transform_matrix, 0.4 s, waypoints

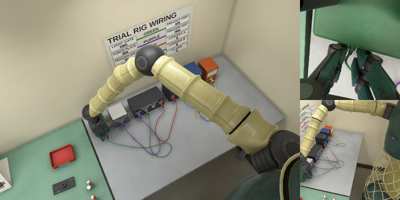R 837 -289 54, -8 7 -99, -67 -74 0, 17. Base. Camera 300 115 1264, 25 -49 -83, -93 -35 -7
matrix: 0.738 -0.670 -0.080 0.837 -0.667 -0.742 0.067 -0.289 -0.105 0.004 -0.995 0.054; gripper: 0.017
base: 0.000 0.000 0.000

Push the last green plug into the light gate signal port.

matrix: 0.738 -0.670 -0.080 0.832 -0.667 -0.742 0.066 -0.285 -0.104 0.005 -0.995 0.061; gripper: 0.030
